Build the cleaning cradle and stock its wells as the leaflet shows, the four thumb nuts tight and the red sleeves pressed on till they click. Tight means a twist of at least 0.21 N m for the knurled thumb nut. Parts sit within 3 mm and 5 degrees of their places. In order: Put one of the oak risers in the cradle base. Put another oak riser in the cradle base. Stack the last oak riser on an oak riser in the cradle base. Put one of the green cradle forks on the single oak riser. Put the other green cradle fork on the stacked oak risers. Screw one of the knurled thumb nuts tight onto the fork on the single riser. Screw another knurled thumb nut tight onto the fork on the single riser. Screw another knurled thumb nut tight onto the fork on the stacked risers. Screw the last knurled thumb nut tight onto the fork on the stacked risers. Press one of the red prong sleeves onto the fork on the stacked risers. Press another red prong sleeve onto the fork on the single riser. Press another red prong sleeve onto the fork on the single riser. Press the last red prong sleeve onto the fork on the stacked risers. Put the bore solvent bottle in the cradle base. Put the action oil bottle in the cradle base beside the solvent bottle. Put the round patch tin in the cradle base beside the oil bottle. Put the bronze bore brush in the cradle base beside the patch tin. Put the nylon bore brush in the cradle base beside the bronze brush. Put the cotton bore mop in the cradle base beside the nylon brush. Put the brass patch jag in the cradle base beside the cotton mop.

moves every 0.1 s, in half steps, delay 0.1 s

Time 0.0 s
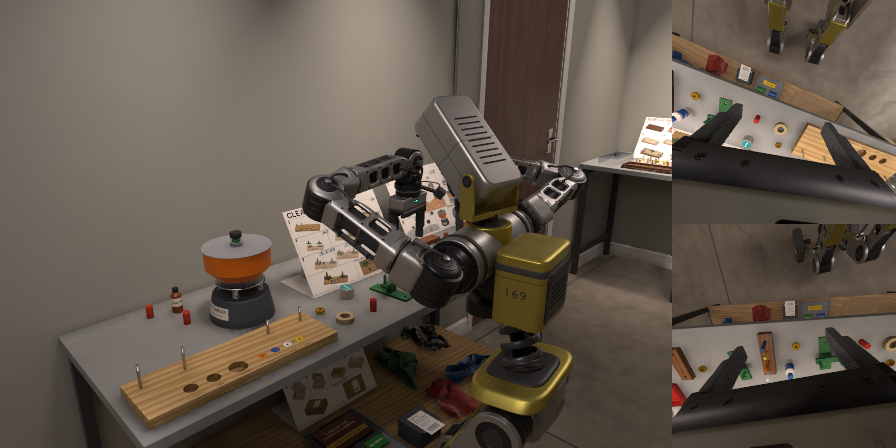C518 R597634642500600500437500422110e666598636 L543623582500600500437500422110e490578533

hold
R500496500 L500496500
R500484500e500484500 L500484500e500484500
R500468500e500466500 L500468500e500466500
R500454500e498458502 L500454500e500456500
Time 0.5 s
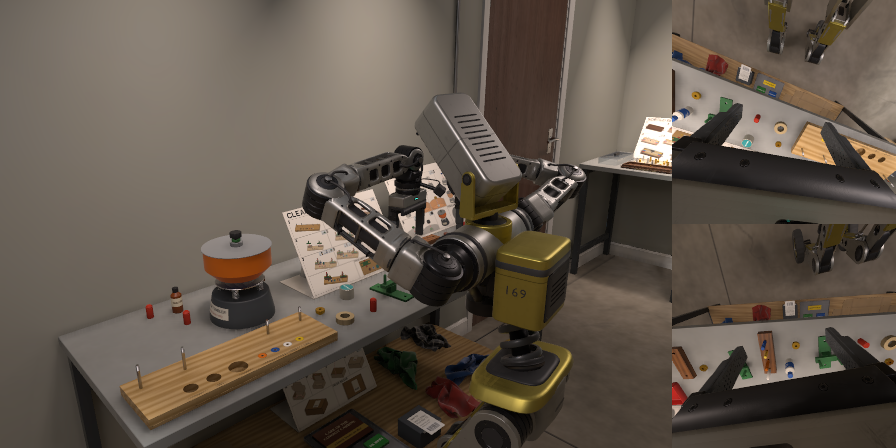C518 R597632643500600500437500422110e666597636 L543620582500600500437500422110e491576533

R500446500e495462507 L500446500e502454500
R500452500e497462505 L500452500e502456500
R500458500e498460502 L500458500e500458500
R500460500e500456500 L500460500e500458500
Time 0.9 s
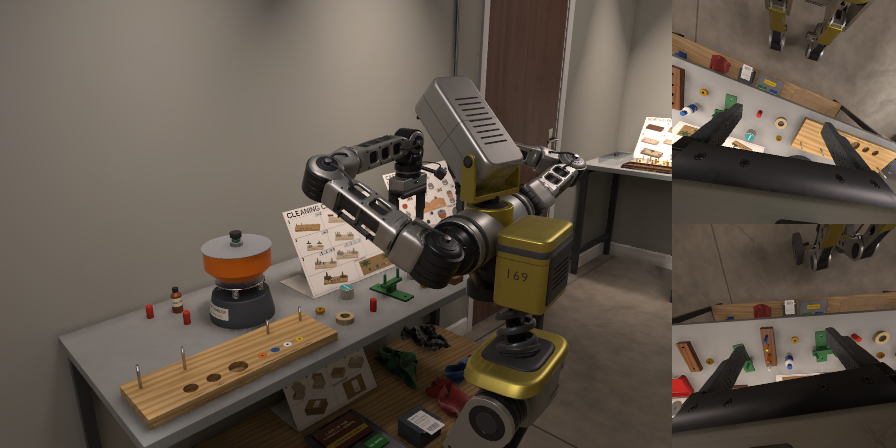C518 R597621642500600500437500422110e666589637 L543609582500600500437500422110e491566533

R500458500e500456500 L500458500e500458500
R500458500e500458500 L500458500e500458500
R500462500e502456498 L500462500e500460500
R500474500e505452493 L500474500e498466500
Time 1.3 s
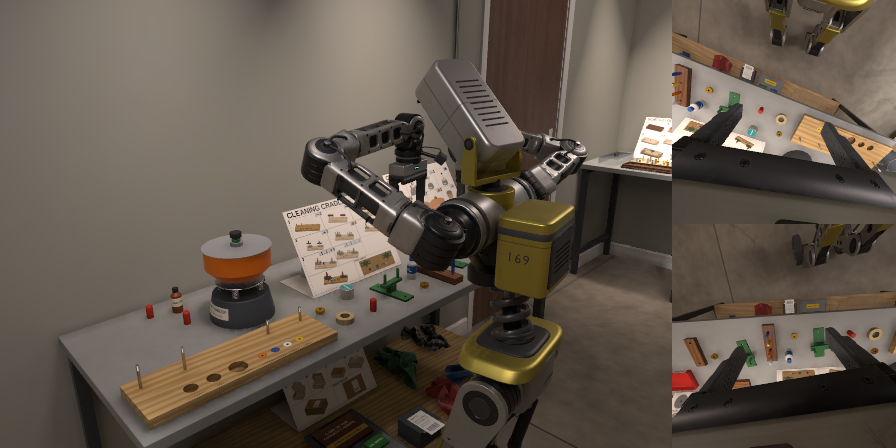C518 R597612642500600500437500422110e666579637 L543600582500600500437500422110e491557533

hold
R500498500
hold
hold
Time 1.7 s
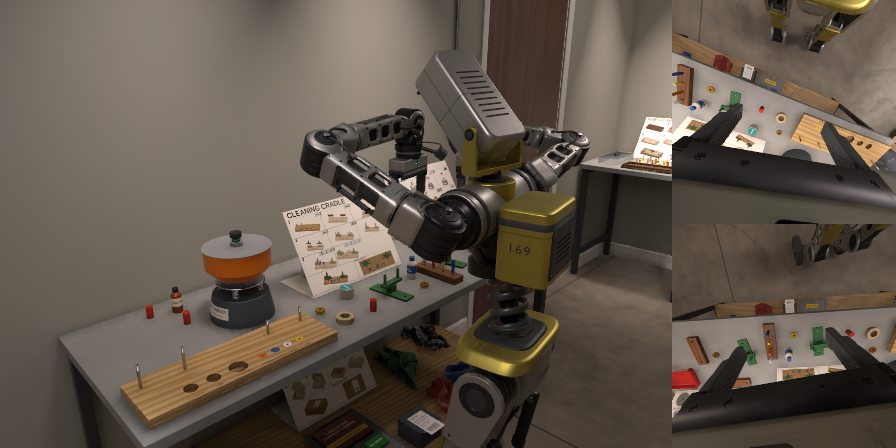C518 R597610642500600500437500422110e666573636 L543598582500600500437500422110e490553533

hold
L500498500
R498500498
R494502497496502503500
R489502491495506507500
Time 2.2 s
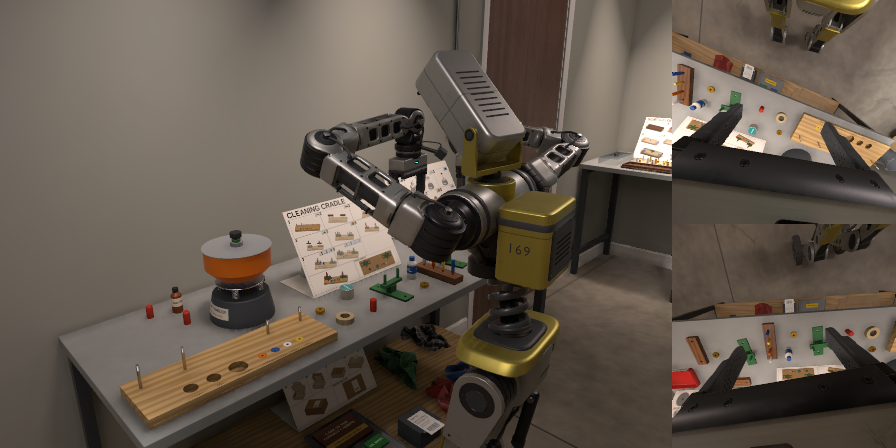C518 R597610642500600500437500422110e666573636 L543598582500600500437500422110e490553533

R482502488491508511500
R475502483488512514500
R469502480484516516500
R462502477483518521500
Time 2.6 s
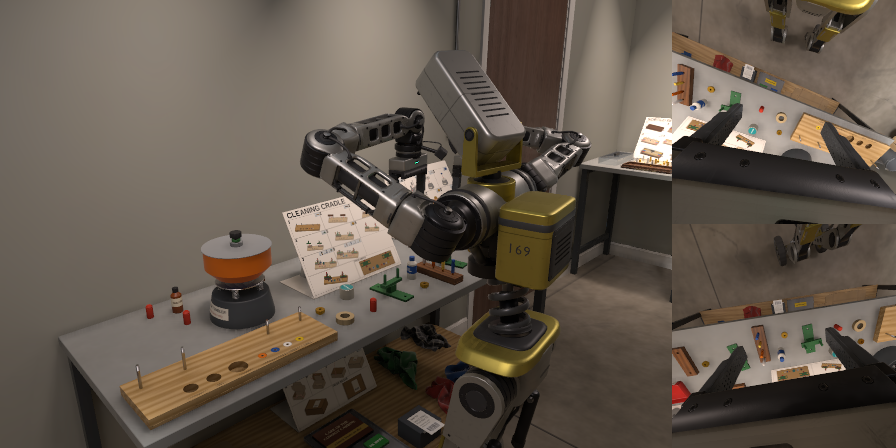C518 R591610639489599491431486429110e667573635 L543598582500600500437500422110e491553533

R456498474479522523500e507502495
R451492470473526526500e504508497
R445488471469530527500e506508497
R442480472464534529500e507504493
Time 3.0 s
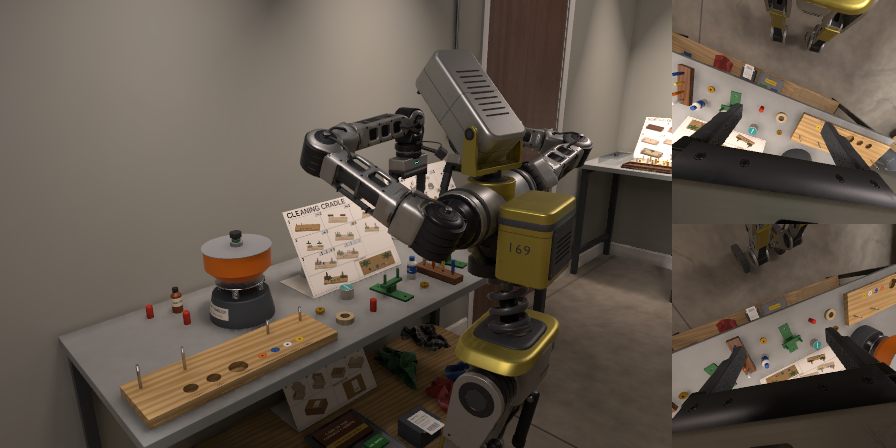C518 R582609633471593478424464445110e668574635 L543598582500600500437500422110e490552533

R438472474460538530500e507504493
R435462481454544531500e507504493
R434454489448548532500e511506490
R435446499444550532500e509506491
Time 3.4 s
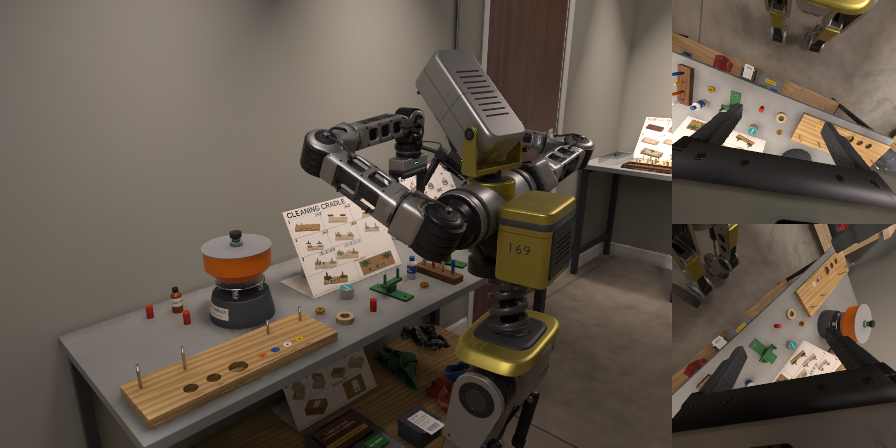C518 R568602628443574464425436486110e669575634 L543598582500600500437500422110e490552533

R437440513438554531500e511508490
R443434528431556530500e511508490
R450430547426558531500e511510490
R459428564422560531500e507514493
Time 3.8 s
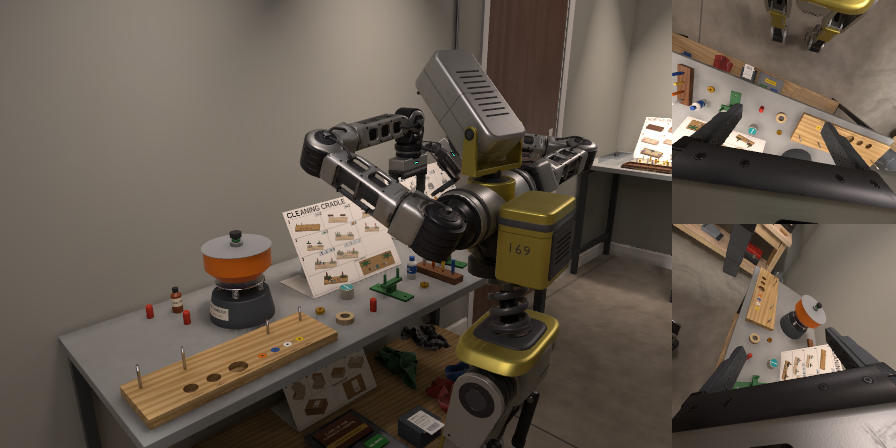C518 R555589632415540465448430548110e671577632 L543598582500600500437500422110e490553533

R471434581416560532500e507516493
R483438597412560533500e509514493
R497446609406560533500e507518495
R510456616400558538500
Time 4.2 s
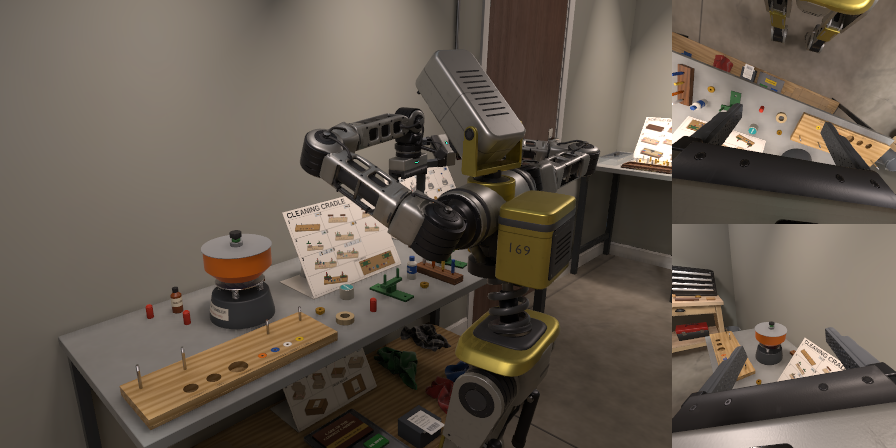C518 R550575651400504495494474596110e672580631 L543598582500600500437500422110e490552533

R523468618397554541500
R532484615393550543500
R537498606390548548500
R539512591390544550500
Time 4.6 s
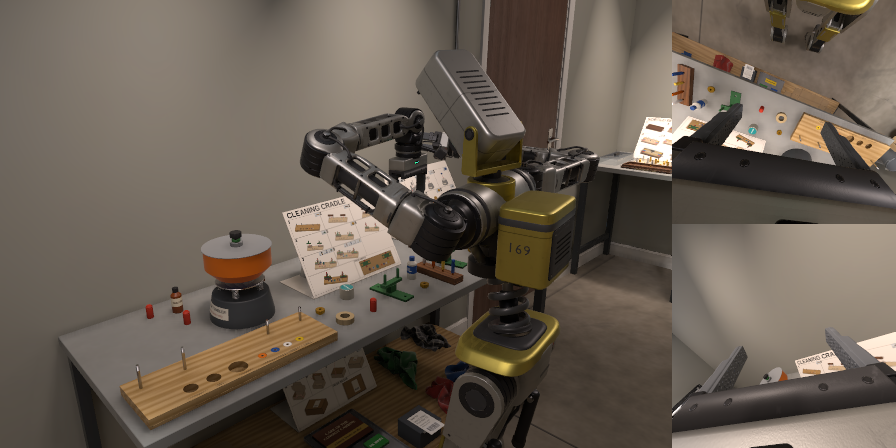C518 R555570676409488540527555579110e673585631 L543598582500600500437500422110e490552533

R541528577390542552500
R541544561392542550500e486516512
R536558543396542547500e482516517
R534570528399542544500e486512514
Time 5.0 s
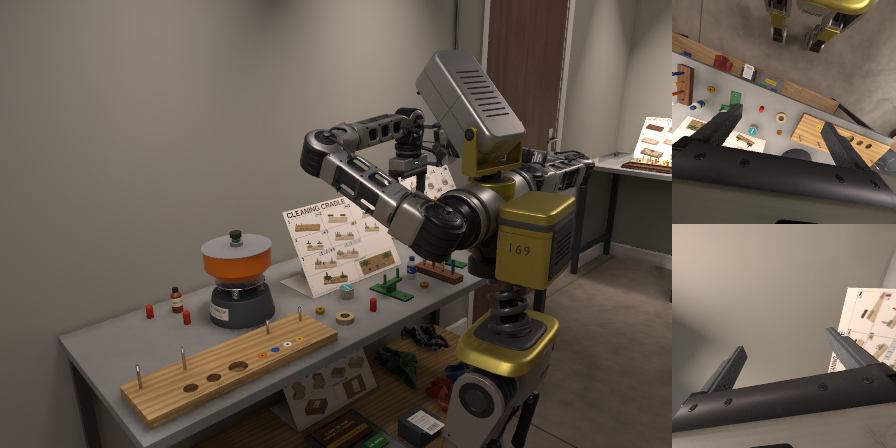C518 R564577692429506570510599502110e671588633 L543598582500600500437500422110e490553533

R534578513403544540500e486508514
R535582503406548533500e484504516
R535580493409550527500e480500519
R537574487416552522500e478494519
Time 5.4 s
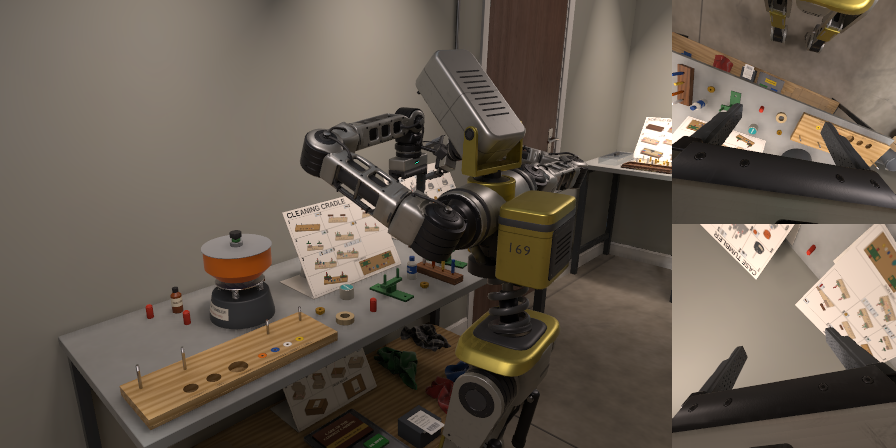C518 R572596694451549572468567433110e666590637 L543598582500600500437500422110e490552533

R538566481426554516500e482492517
R537556477433554513500e484490514
R537544475439552509500e484486512
R537536473446548504500e486486512
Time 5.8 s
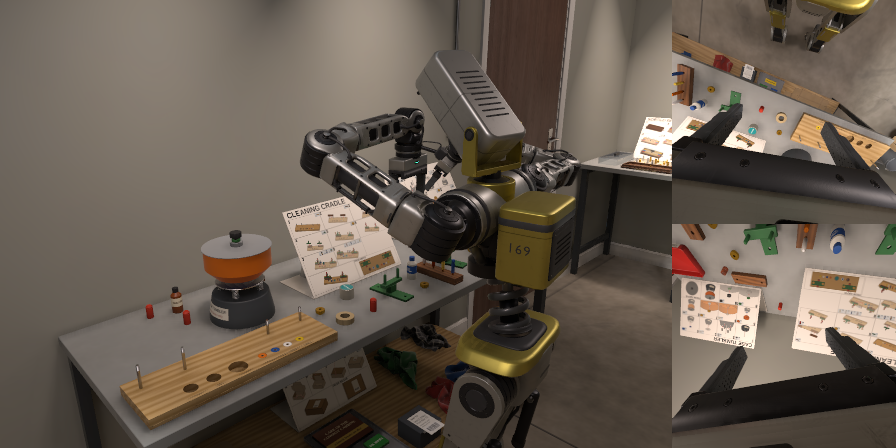C518 R579608690468576557438528427110e663589640 L543598582500600500437500422110e490553533

R533526473454546500500e488484512
R531518473460544500500e487486510
R529512476464540499500
R525508478469534496500
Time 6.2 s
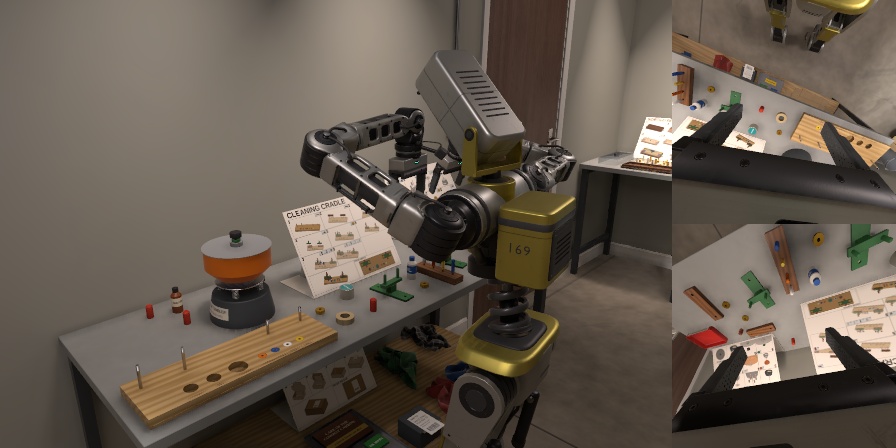C518 R587613684485593534413504450110e660586642 L543598582500600500437500422110e490553533

R522504481475530495500
R518500483479526495500
R516498486483520496500
R510498488488514498500
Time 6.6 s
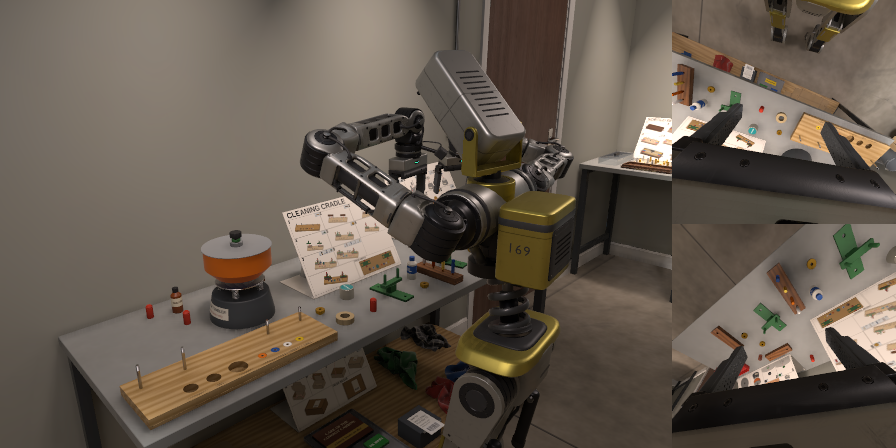C518 R591614680493597521406500466110e659584643 L543598582500600500437500422110e491553533

R507498493492510497500
hold
R502500500
hold
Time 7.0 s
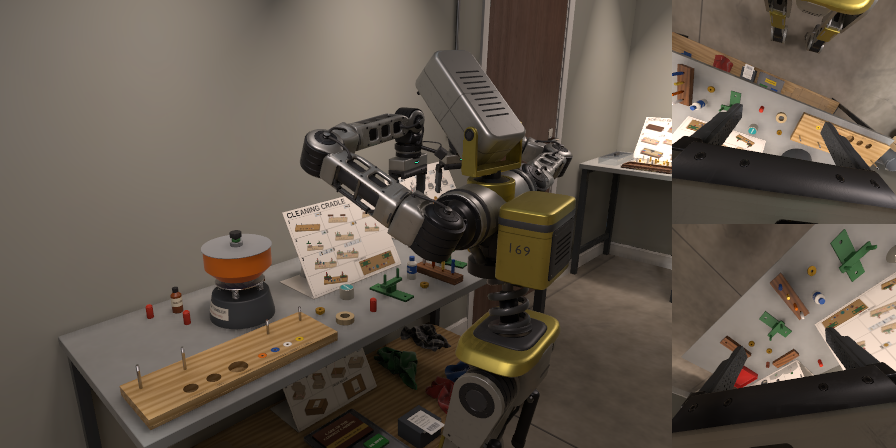C518 R592613679495599516404500472110e658583644 L543598582500600500437500422110e491553533

hold
hold
B503500500
B513500500
B527500500
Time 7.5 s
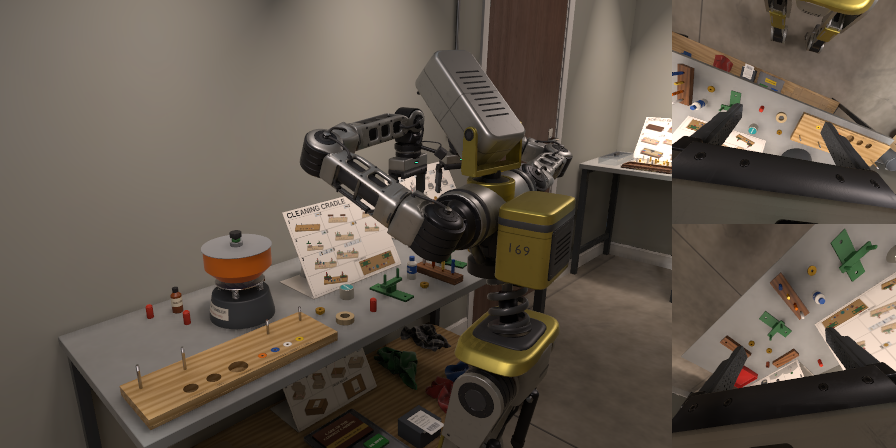C518 R592613679495598517404500472110e658583644 L542598583500600500437500422110e490553533

B534500501
B529500501
B515500501
B503500503
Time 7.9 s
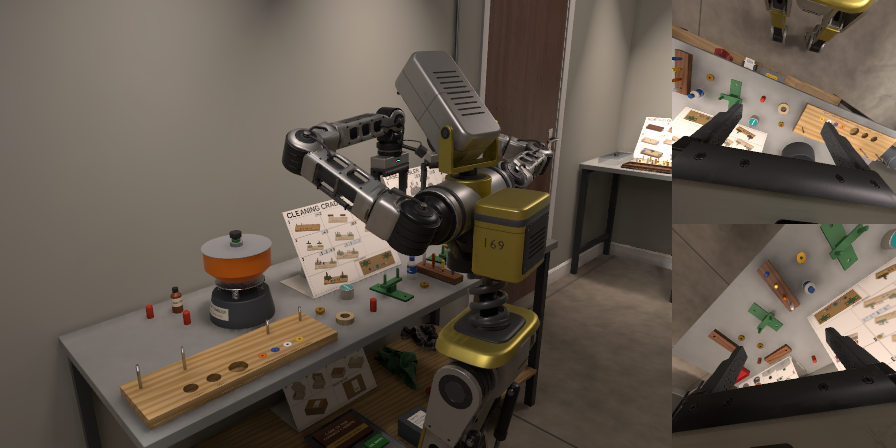C518 R581614688496599516404500472110e647583653 L531598591501600500437500422110e480553542

B498500509
B498500516
B499500524
R496500501 B500500531
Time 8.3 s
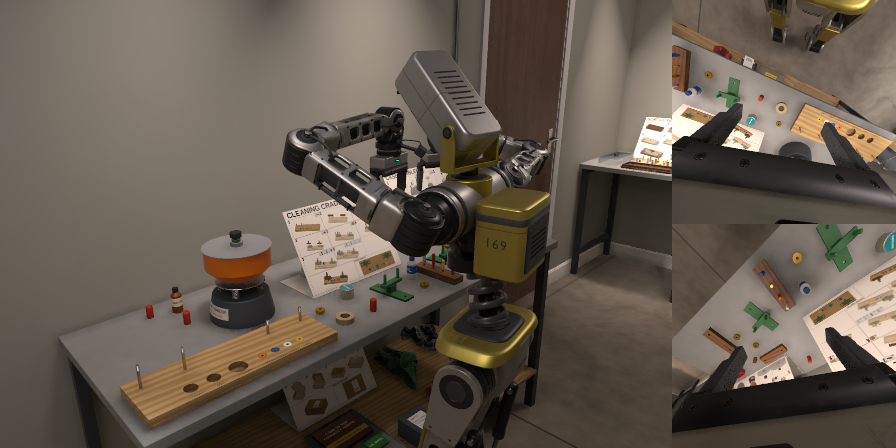C518 R577613687495599516405500469110e645583654 L531598589500600500440500420110e480553539

L500500498 B501500538
B501500545
B500500551
B500500556
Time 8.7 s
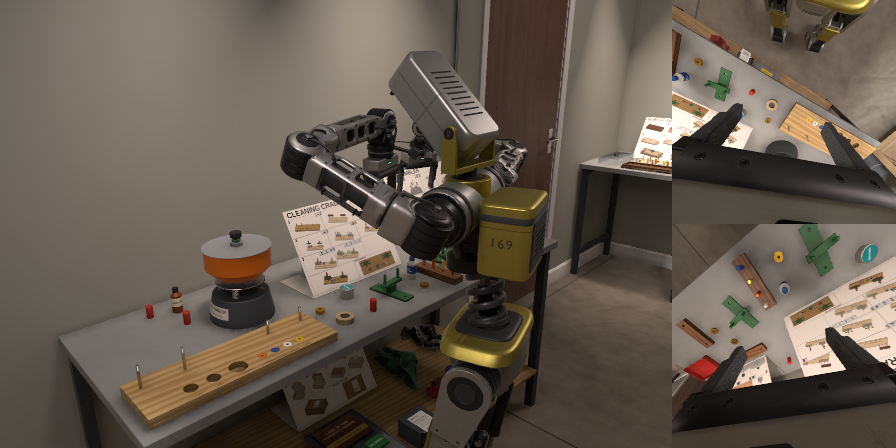C518 R558613686493599516410500457110e631583661 L525598582500600500451500413110e481553527

R500500498 B500500561
B500500566
B500500570
B500500574
